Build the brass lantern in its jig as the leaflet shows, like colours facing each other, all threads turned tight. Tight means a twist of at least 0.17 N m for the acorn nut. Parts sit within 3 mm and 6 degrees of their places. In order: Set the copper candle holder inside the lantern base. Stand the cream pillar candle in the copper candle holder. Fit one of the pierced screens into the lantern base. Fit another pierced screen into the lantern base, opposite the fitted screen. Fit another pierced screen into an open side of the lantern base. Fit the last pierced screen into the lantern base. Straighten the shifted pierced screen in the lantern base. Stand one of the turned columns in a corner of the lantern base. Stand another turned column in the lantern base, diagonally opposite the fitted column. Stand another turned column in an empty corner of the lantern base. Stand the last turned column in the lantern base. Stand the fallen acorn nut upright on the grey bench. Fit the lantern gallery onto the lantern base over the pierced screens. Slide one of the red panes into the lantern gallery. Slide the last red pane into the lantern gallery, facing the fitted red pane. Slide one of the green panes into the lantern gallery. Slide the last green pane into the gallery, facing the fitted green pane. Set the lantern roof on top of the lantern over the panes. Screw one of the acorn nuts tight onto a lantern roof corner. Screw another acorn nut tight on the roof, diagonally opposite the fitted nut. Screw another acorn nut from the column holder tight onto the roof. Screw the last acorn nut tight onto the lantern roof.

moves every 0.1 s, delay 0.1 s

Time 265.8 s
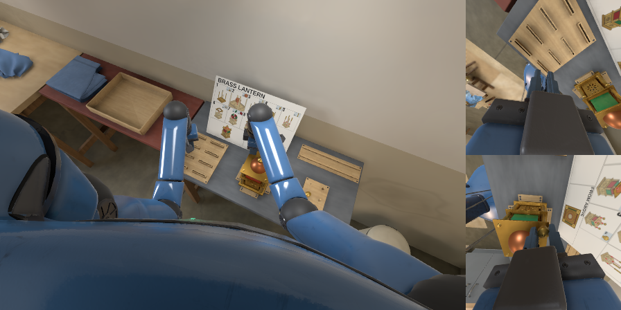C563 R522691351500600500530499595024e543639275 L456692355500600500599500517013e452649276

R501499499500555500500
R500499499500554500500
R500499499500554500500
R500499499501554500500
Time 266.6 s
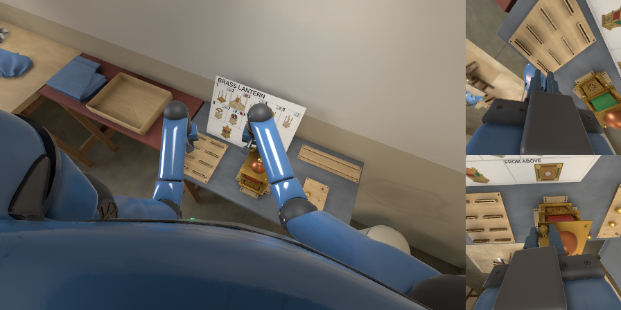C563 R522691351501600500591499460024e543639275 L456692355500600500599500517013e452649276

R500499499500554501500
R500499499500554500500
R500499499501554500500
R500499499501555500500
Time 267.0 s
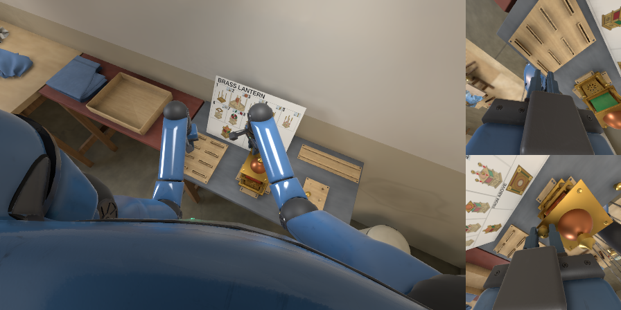C563 R522691351500600500532500405024e543639275 L456692355500600500599500517013e452649276

R500500499500555500500
R500500499500554500500
R500500499500552500510
R500500500500540500507
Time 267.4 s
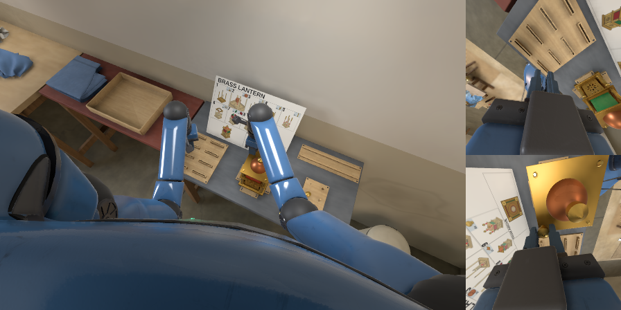C563 R522691352500600500451500413024e543639275 L456692355500600500599500517013e452649276

R500499500500522500500
R500499500500490500500
R500500500500460500500
R500500500500447500500
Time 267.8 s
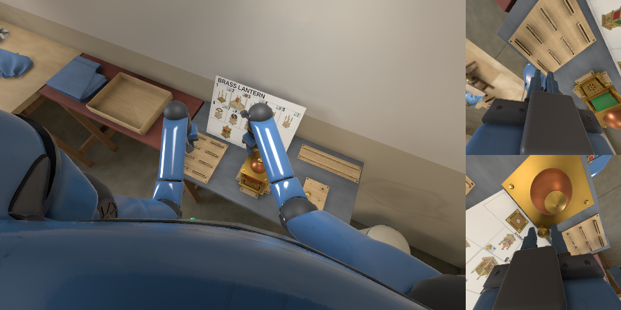C563 R522691352500600500428500430031e543639275 L456692355500600500599500517013e452649276

R500500499500445500500
R500499500500446500500
R500500500500446500500
R500500500500446500500
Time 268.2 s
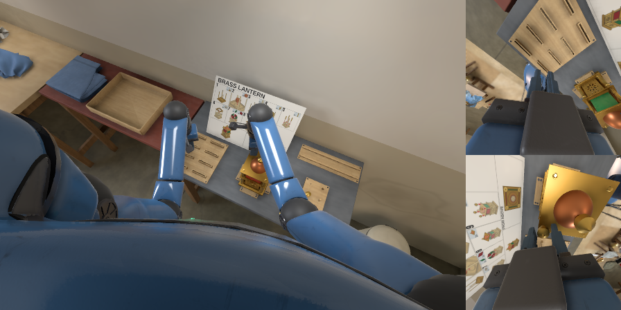C563 R522691351500600500502500400031e543639275 L456692355500600500599500517013e452649276

R500500499500446500500
R500499500500445500500
R500500500500446499500
R500500500500446499500
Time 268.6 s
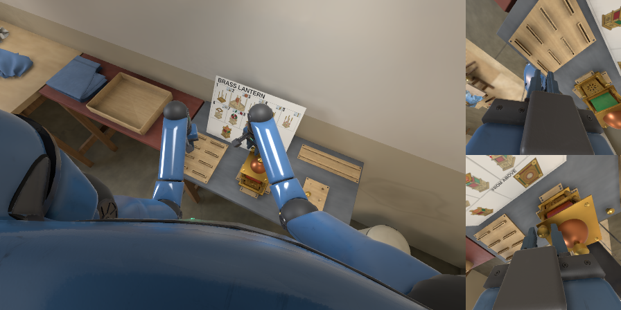C563 R522691351500600501576500435031e544639274 L456692355500600500599500517013e452649276

R500500500499446500500
R501499500499446500500
R500499500500445500500
R500500499500445500500
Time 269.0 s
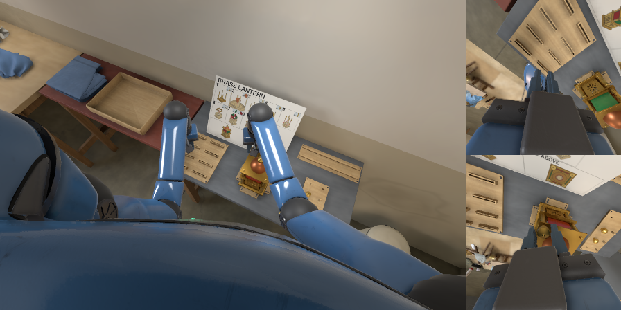C563 R522691352500600500599500512031e544639275 L456692355500600500599500517013e452649276

R500500499500446500500
R500500500500446499500
R500500500500446499500
R500499500500446500500
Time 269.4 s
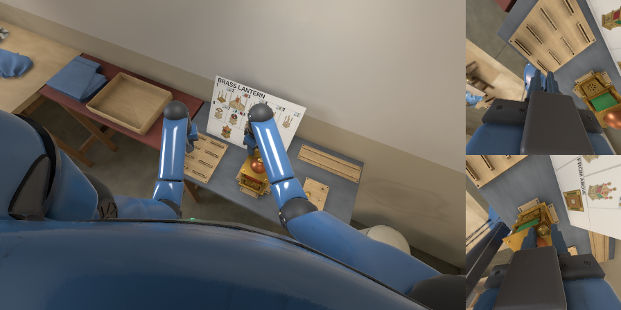C563 R522691352500600500557499582031e543639275 L456692355500600500599500517013e452649276

R500499500500446500500
R500500500500445500500
R500500499500445500500
R500500500500446500500
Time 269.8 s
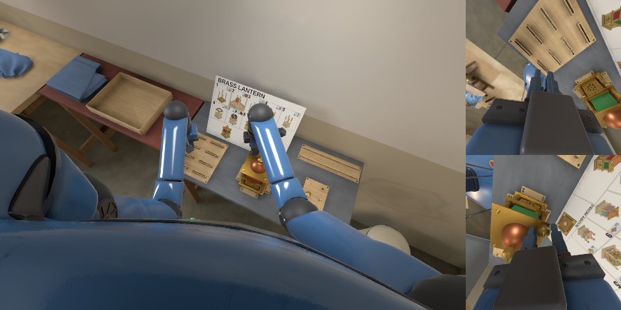C563 R522691352500600500477500597031e544639275 L456692355500600500599500517013e452649276

R500500500500446499500
R500499500500446499500
R500499500500448500489
R500500500500460500500
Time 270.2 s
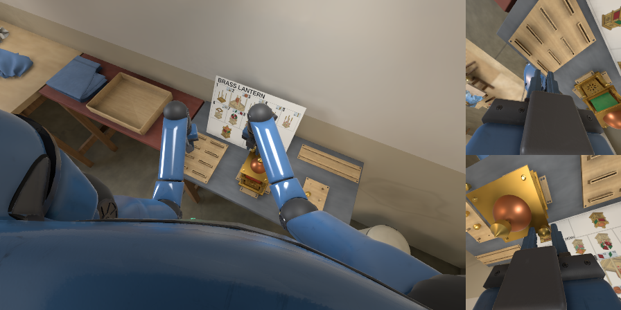C563 R522691352501600500413500548031e543639275 L456692355500600500599500517013e452649276

R500500499500474500500
R500500499500487500500
hold
hold
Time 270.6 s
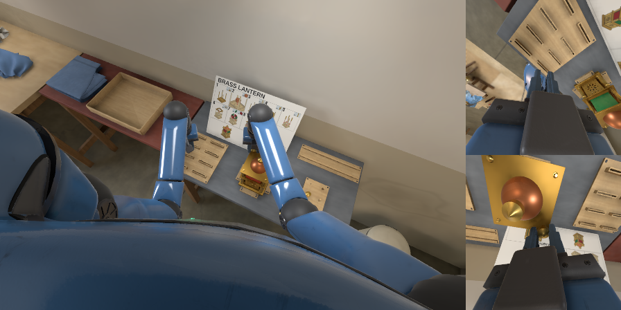C563 R522691351500600501400500507024e544639274 L456692355500600500599500517013e452649276

R500500500500500500495
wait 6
R500501500500524500500
R500501500500547500500
R500501500500554500500
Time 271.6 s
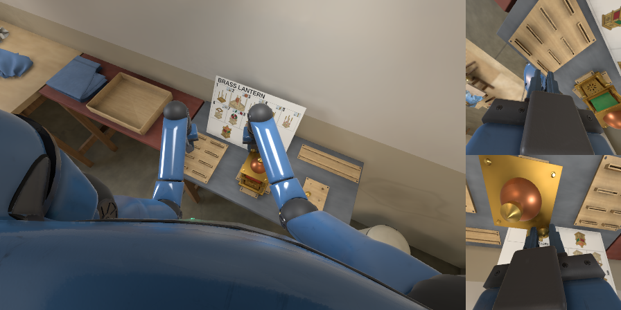C563 R522691352500600501402500521024e543639275 L456692355500600500599500517013e452649276

R501501500500554500500
R501501500500554500500
R501501500500555500500
R501501500500555500500
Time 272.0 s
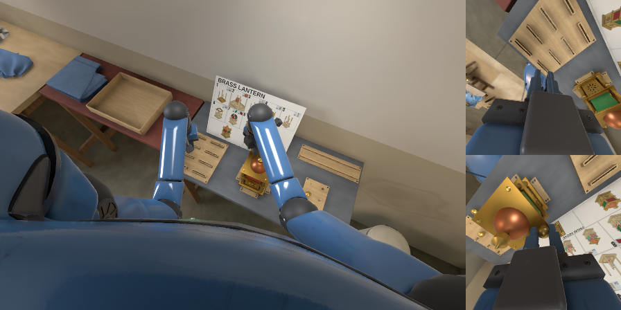C563 R522691352501600500449500586024e544639275 L456692355500600500599500517013e452649276

R501501500500555500500
R501501500501555500500
R501501499501554500500
R501501499500554500500
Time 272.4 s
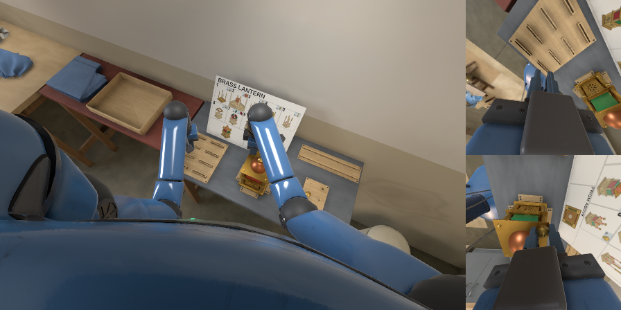C563 R522691352501600500531500595024e543639275 L456692355500600500599500517013e452649276

R501501499500555500500
R501501499500555500500
R501501499500554500500
R500501499500554500500
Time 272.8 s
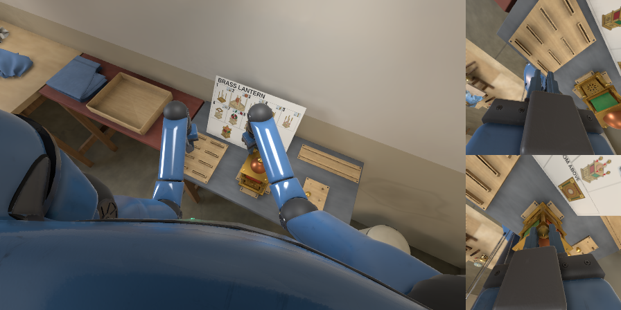C563 R522691352501600500591499541024e544639275 L456692355500600500599500517013e452649276

R500501499500554500500
R500501499500554500500
R500501499500555500500
R500501499501555500500
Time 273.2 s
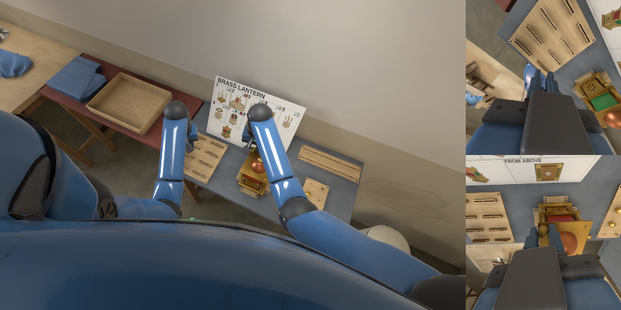C563 R522691352501600500592499460024e543639275 L456692355500600500599500517013e452649276

R500501499501554500500
R500501499500554501500
R500501499500555501500
R500501499500554500500
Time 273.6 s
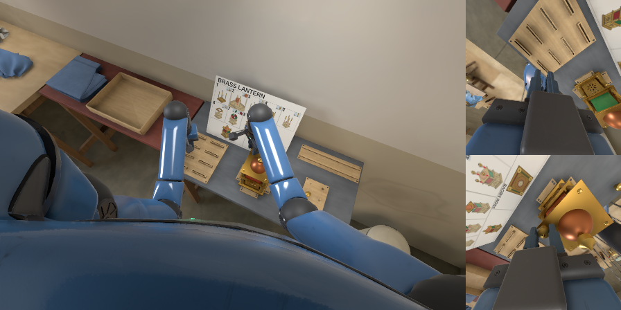C563 R522691352501600500532500405024e543639275 L456692355500600500599500517013e452649276

R500501499500554500500
R500501500500555500500
R500501500501552500510
R500501500501540500507
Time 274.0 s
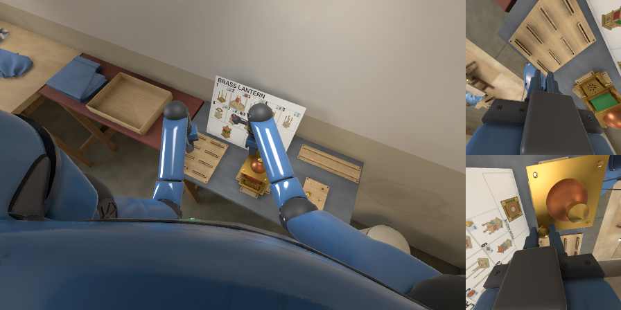C563 R522692352500600500451500413024e543639275 L456692355500600500599500517013e452649276

R500501500500522500500
R500501500500490500500
R500501500500460500500
R500500500500447500500
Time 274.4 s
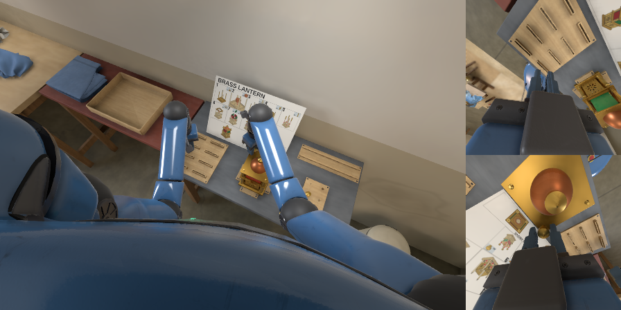C563 R522692352500600500435501424031e543639275 L456692355500600500599500517013e452649276

R500499500500445500500
R500499500500446500500
R500499499500446500500
R500500500500446500500
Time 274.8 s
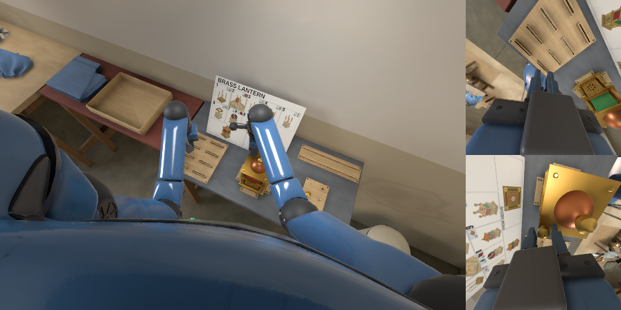C563 R522692352500600501502501400031e544639275 L456692355500600500599500517013e452649276

R500500500499446499500
R500499500499445499500
R500499500500445500500
R500500500500446500500
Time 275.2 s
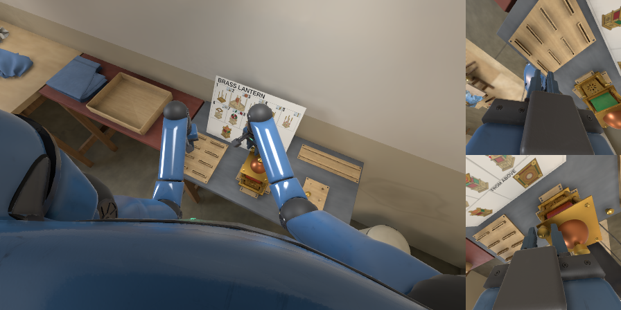C563 R522692352501600500576499435031e543639275 L456692355500600500599500517013e452649276

R500500499500446500500
R500500500500446500500
R500500500500446500500
R500500500500446500500
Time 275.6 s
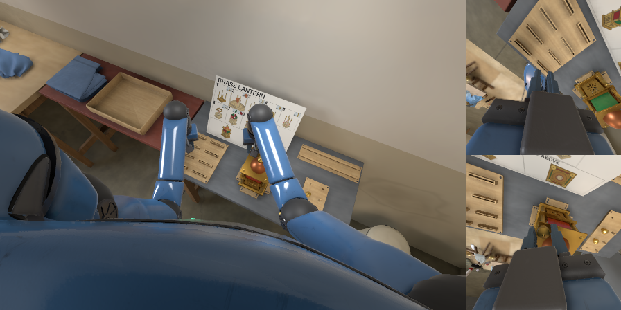C563 R522692352500600501599500512031e544639275 L456692355500600500599500517013e452649276

R500500500500445499500
R500500500500445499500
R500499499499446500500
R500499499499446500500
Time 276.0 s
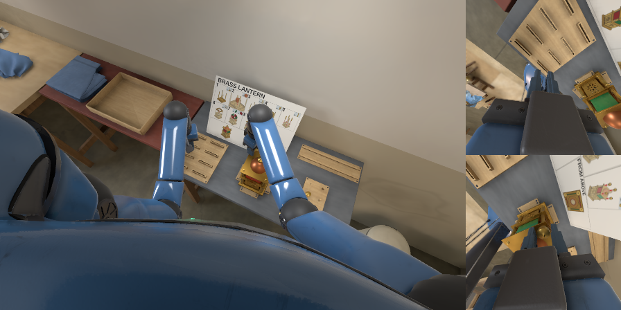C563 R522692352500600501557499582031e543639275 L456692355500600500599500517013e452649276

R500500500500446500500
R500500500500446500500
R500500500500445500500
R500499500500445500500
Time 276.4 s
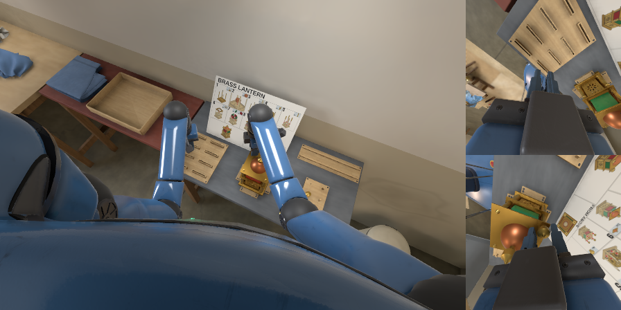C563 R522692351500600500478500597031e543639275 L456692355500600500599500517013e452649276

R500499500500446500500
R500500500500446500500
R500500500500448500489
R500500500500460500500
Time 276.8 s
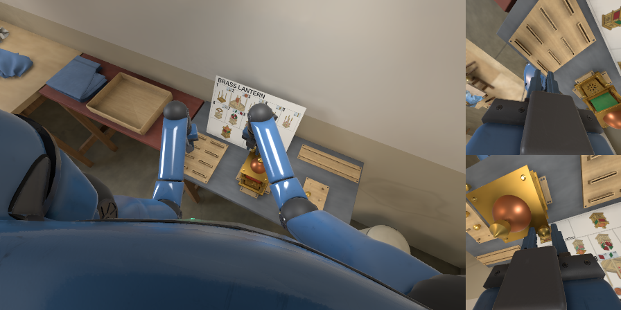C563 R522692352500600500412500548031e543639275 L456692355500600500599500517013e452649276

R500500500500474500500
R500500499500487500500
hold
hold
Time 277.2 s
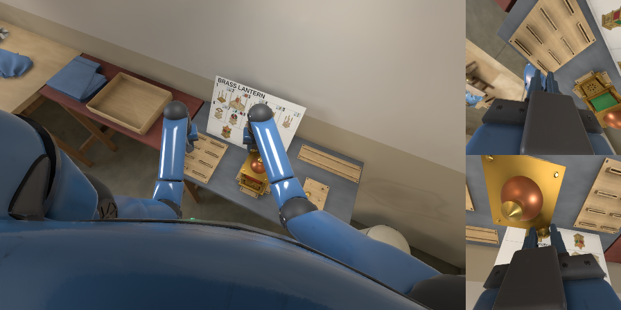C563 R522692352500600500400500507025e543639275 L456692355500600500599500517013e452649276

hold
R500499499500500500495
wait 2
R500499499500524500500
R500499499500547500500
R500499499500553500500
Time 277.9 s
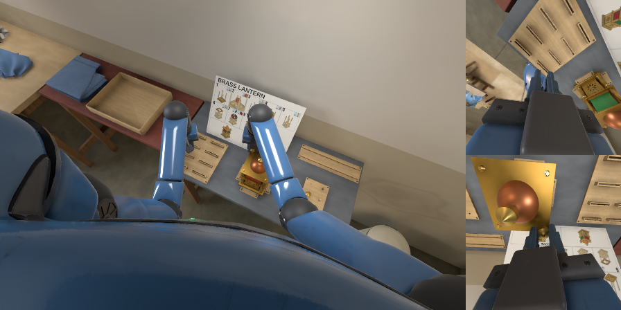C563 R522692351500600500405500531024e543639275 L456692355500600500599500517013e452649276

R500499499500554500500
R500499499501555500500
R500500499501555500500
R500500499500554500500
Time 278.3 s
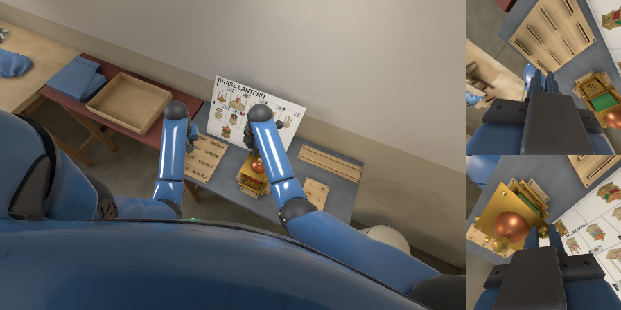C563 R522692351500600501459500591024e543639274 L456692355500600500599500517013e452649276

R500500499500554500500
R500500499500554500500
R500500500500554501500
R500500500500554501500
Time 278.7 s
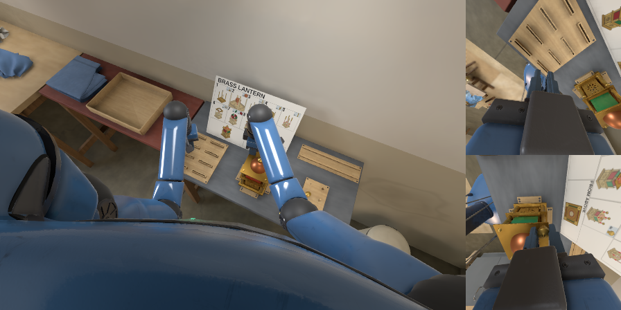C563 R522692351501600500540500592024e543639275 L456692355500600500599500517013e452649276

R500500500500555500500
R500500500500555500500
R500500500500554500500
R500500500500554500500
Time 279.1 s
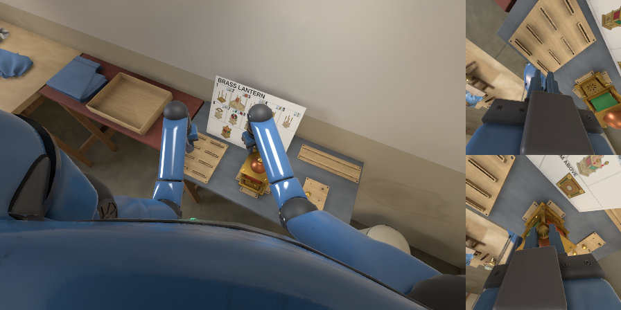C563 R522692352500600500595500531024e543639275 L456692355500600500599500517013e452649276

R500500500501554500500
R500500500501554500500
R500500500500555500500
R500500500500555500500
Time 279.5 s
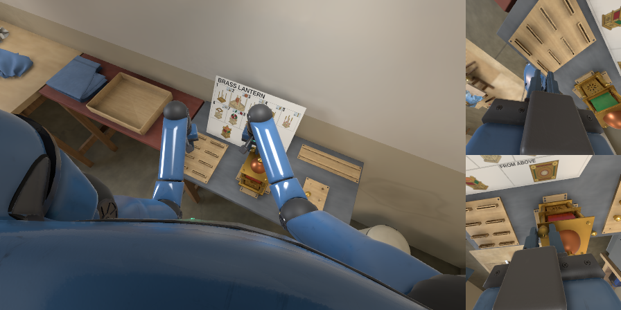C563 R522692352501600500581500442024e543639275 L456692355500600500599500517013e452649276

R500500500501554500500
R500500500501554500500
R500500500500554501500
R500500500500555501500
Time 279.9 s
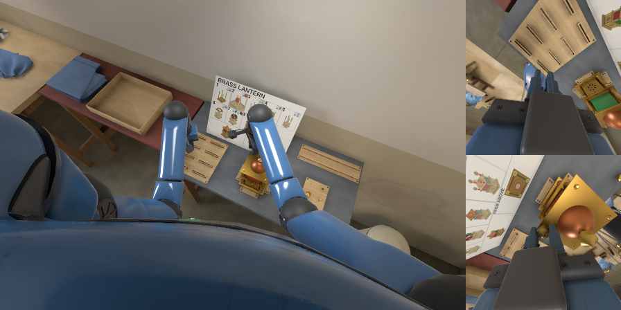C563 R522692352501600500522500402024e543639275 L456692355500600500599500517013e452649276

R500500500501555500500
R500500500501554500500
R500500499500552500510
R500500499500540500507
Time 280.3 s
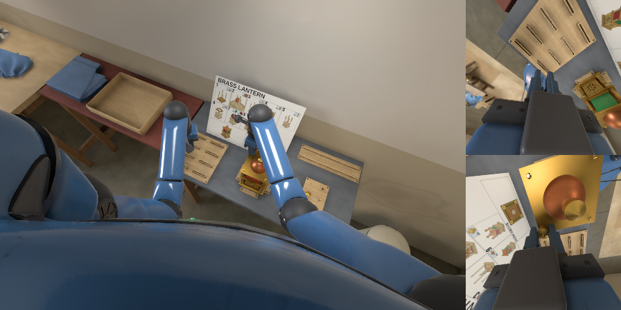C563 R522692352500600500442500418024e543639275 L456692355500600500599500517013e452649276

R500500499500522500500
R500500499500490500500
R500499500500460500500
R500499500500448500500
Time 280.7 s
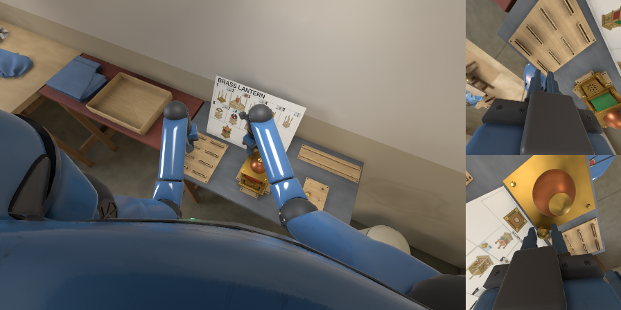C563 R522692351500600500435500424031e543639275 L456692355500600500599500517013e452649276

R500499500500446500500
R500500500500445500500
R500500500500445500500
R501500500500446500500
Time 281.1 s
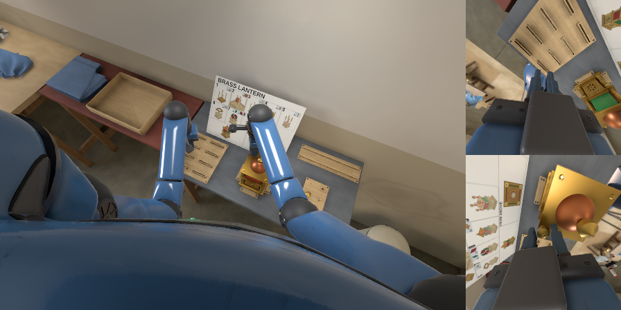C563 R522692351500600500523500403031e544639275 L456692355500600500599500517013e452649276

R501499500500446500500
R500499500500446499500
R499500500500446499500
R500500500500446500500
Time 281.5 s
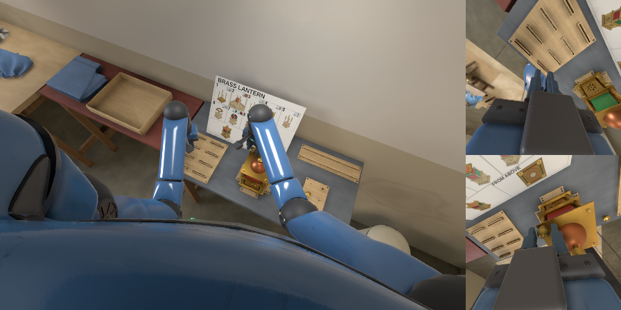C563 R522692352501600501582500443031e543639275 L456692355500600500599500517013e452649276

R500499500499445500500
R500499499499445500500
R500500500500446500500
R500500500500446500500
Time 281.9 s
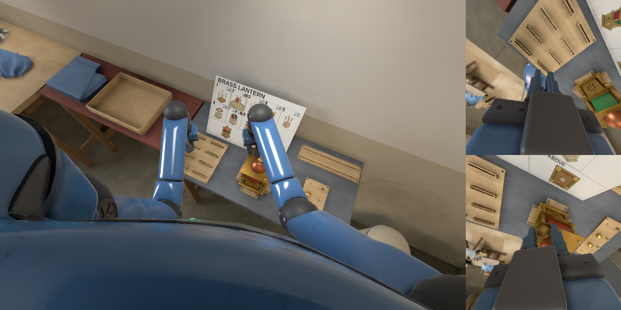C563 R522692351500600500597500523031e543639275 L456692355500600500599500517013e452649276

R500500500500446500500
R500499500500446500500
R500499499500445499500
R500500499500445499500
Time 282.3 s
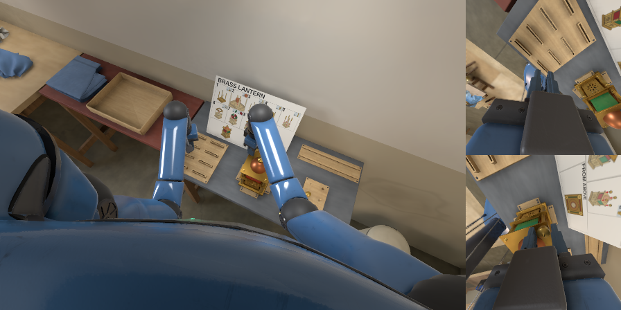C563 R522692352500600500548500588031e544639275 L456692355500600500599500517013e452649276

R500500500500446500500
R500500500500446500500
R500499500500446500500
R500499500500446500500
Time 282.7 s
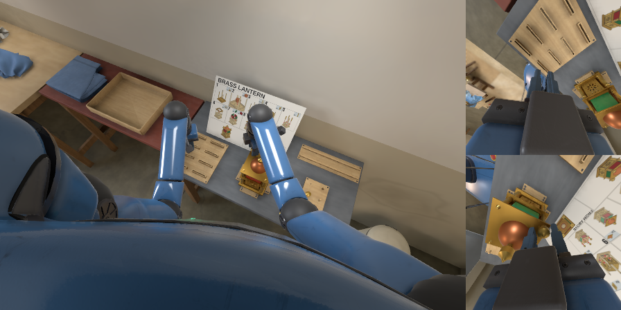C563 R522692351500600500467500594031e543639275 L456692355500600500599500517013e452649276

R500499500500446500500
R500500500500446500500
R500500500500448500500
R500500500500460499500
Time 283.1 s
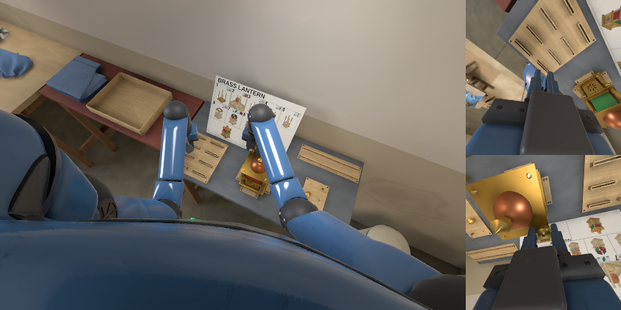C563 R522692352500600500408500540031e544639275 L456692355500600500599500517013e452649276

R500500499500474499500
R500500499500487500500
hold
hold
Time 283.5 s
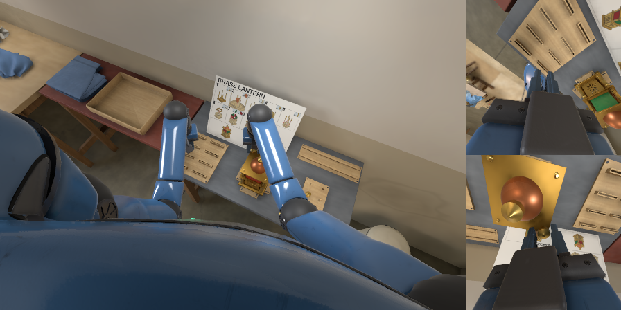C563 R522692351501600500400501506031e543639275 L456692355500600500599500517013e452649276

R500499500500500500469
hold
hold
hold
hold
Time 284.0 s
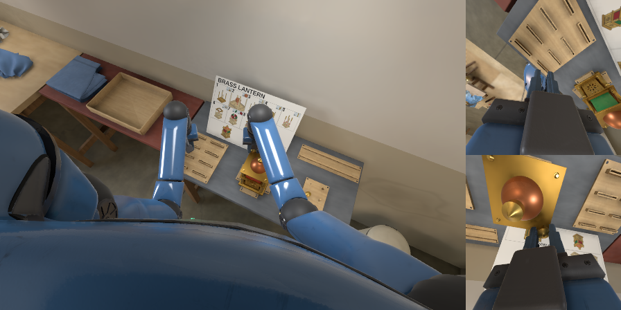C563 R522692351500600500400500506024e543639275 L456692355500600500599500517013e452649276

hold
R500500500500523500500
R500500500500545500500
R500500500500552500500
R501500500500552500500
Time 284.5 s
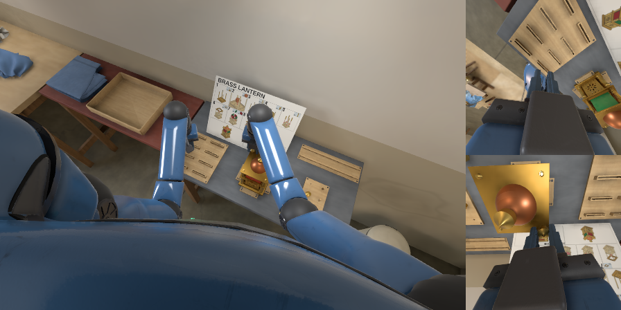C563 R522692352501600500408500539024e543639275 L456692355500600500599500517013e452649276

R501500500500552500500
R501500500501553500500
R501500500501553500500
R501500500501552500500
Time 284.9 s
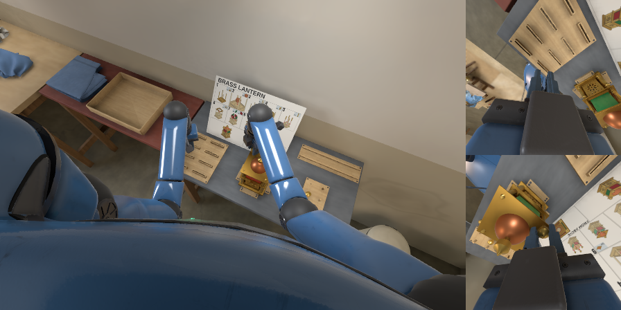C563 R522692352501600500465500594024e544639275 L456692355500600500599500517013e452649276

R501500500500552500500
R501500500500553500500
R501500499501553500500
R501500499501552500500
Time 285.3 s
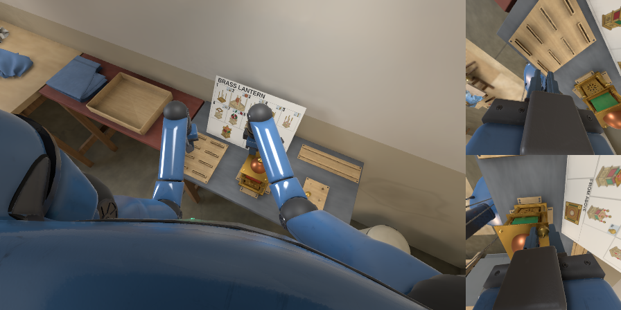C563 R522692352501600500543500590024e543639275 L456692355500600500599500517013e452649276

R501500499500552500500
R501500499500552500500
R501500499500547500500
R500500499500541500500
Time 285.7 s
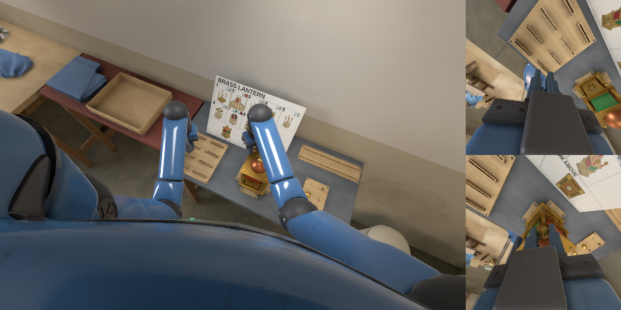C563 R522692352500600500595499531024e544639275 L456692355500600500599500517013e452649276

R500500499500539500500
R500500499500539500500
R500500499501539500500
R500500499501536500500
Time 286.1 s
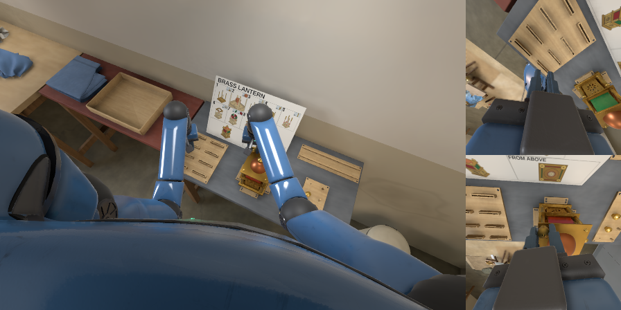C563 R522692352501600500596499471024e543639275 L456692355500600500599500517013e452649276

R500500500500523500500
R501500500
hold
hold
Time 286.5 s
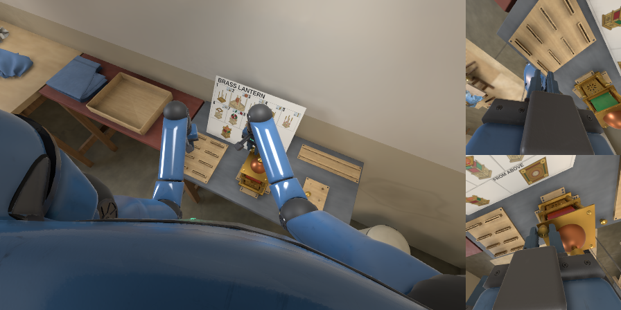C563 R522692352501600500580500440024e544639275 L456692355500600500599500517013e452649276

R501502500
R501503500
R501505500
R501507500
